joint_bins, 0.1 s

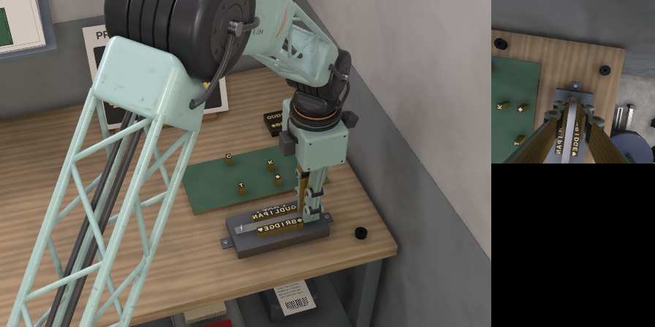R joints -6 40 96 0 44 43, 833 89 50, 0 0 -100, -59 -81 0, 16. Torso joints 17. Base. Camera 30 -366 1077, 57 43 -70, 59 -81 -1

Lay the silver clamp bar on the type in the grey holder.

128 128 128 128 128 128 38 128 128 128 128
